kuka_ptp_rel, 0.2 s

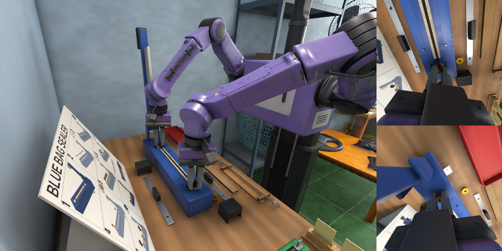R joints 136 -8 7 90 15 -53 136, 546 -161 882, 0 0 -100, -93 38 0, 13. L joints 121 18 41 87 -34 -69 -49, 550 125 881, 0 0 -100, -92 38 0, 13. Torso joints 704. Base. Camera 788 493 1231, -46 -81 -37, -87 49 3

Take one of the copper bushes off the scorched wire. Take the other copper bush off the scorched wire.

R: PTP_REL {A1 0.02, A2 0.03, A3 -0.01, A4 0.08, A5 -0.03, A6 0.08, A7 -0.04}
R: GRIP(0.0)
L: GRIP(0.0)
